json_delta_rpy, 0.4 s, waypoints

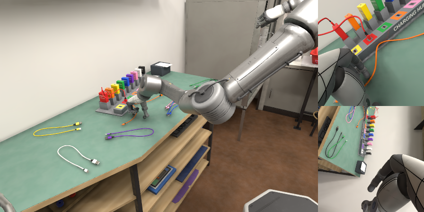R 695 -306 1169, 76 -9 -64, 12 99 0, 10, tips 15 32 134, 16 69 136, 7 47 81, -11 44 71. L 632 580 833, 3 -6 -100, -87 -48 1, 35, tips 14 -16 126, 16 -87 128, 7 -47 80, -11 -44 71. Base. Camera -220 891 1373, 79 -39 -48, -47 -88 -4

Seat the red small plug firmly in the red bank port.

{"right": {"position": {"x": -0.1, "y": 0.1, "z": 0.1}, "rotation": {"roll": 0.1, "pitch": 0.0, "yaw": 0.0}, "thumb": {"thumb_x": 0.4, "thumb_y": -0.8, "thumb_z": 0.5}, "index": {"index_x": -0.1, "index_y": 0.2, "index_z": 0.0}, "middle": {"middle_x": 0.2, "middle_y": 0.1, "middle_z": -0.2}, "ring": {"ring_x": 0.0, "ring_y": -0.4, "ring_z": -0.6}}, "left": {"position": {"x": -0.1, "y": 0.5, "z": 70.1}, "thumb": {"thumb_x": 0.1, "thumb_y": -0.5, "thumb_z": -1.0}, "index": {"index_x": 0.2, "index_y": 0.8, "index_z": -0.5}, "middle": {"middle_x": 0.0, "middle_y": 0.0, "middle_z": 0.1}, "ring": {"ring_x": 0.0, "ring_y": 0.0, "ring_z": 0.1}}, "base": {"forward": 0.0, "left": 0.1, "turn_left": 0.0}}
